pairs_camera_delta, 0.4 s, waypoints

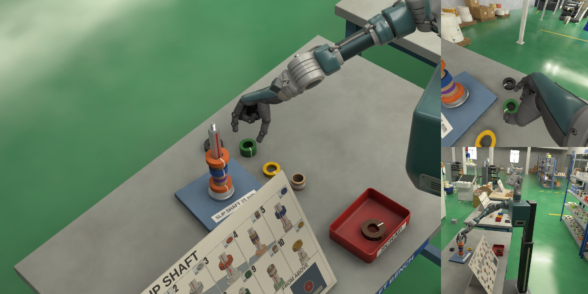R 68 -37 1845, -21 91 37, -82 -37 44, 36, tips 15 12 125, 15 82 126, 6 44 74, -10 40 66, -21 39 60. Base. Camera 1396, -8 -68 -73

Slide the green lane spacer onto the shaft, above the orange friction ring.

position x=+1 y=+9 z=+8 rotation rx=+0.1 ry=+0.0 rz=-0.1 grip=+1 thumb thumb_x=+0 thumb_y=+0 thumb_z=+0 index index_x=+0 index_y=+1 index_z=+0 middle middle_x=-1 middle_y=+0 middle_z=+0 ring ring_x=+0 ring_y=+0 ring_z=+0 little little_x=+0 little_y=+0 little_z=+0 | base forward=+0 left=+0 turn_left=+0.0
